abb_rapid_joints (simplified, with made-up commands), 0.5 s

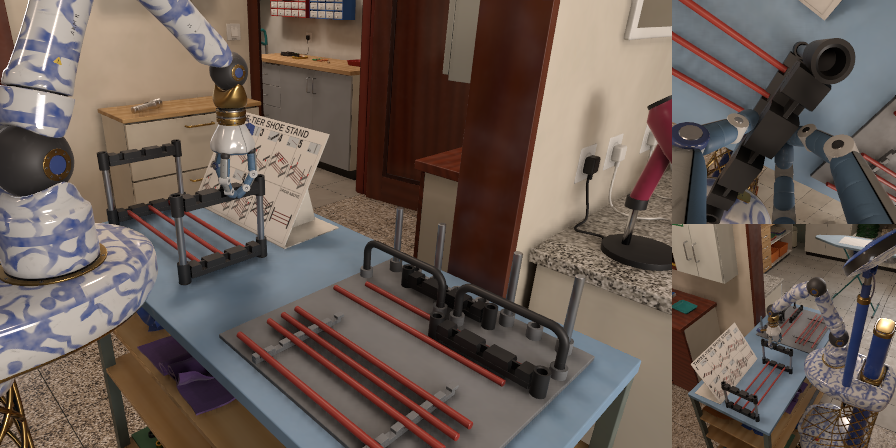R joints -26 19 -19 118 10 44 87, 442 69 984, 0 1 -100, 8 -100 -1, 19, tips 0 -34 147, 4 6 146, -9 5 143. Torso joints 579. Base. Camera -102 -852 1366, 62 68 -40, 74 -67 2
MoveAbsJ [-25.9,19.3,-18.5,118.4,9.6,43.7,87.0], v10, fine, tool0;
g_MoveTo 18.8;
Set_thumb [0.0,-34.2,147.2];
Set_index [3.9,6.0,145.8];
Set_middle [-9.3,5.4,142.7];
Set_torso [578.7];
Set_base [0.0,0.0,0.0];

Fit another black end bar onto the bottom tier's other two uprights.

MoveAbsJ [-25.9,19.4,-18.5,118.4,9.6,43.8,87.0], v10, fine, tool0;
g_MoveTo 53.6;
Set_thumb [0.0,-49.1,146.3];
Set_index [28.5,17.0,145.6];
Set_middle [-28.8,16.5,145.6];
Set_base [0.0,0.1,0.0];
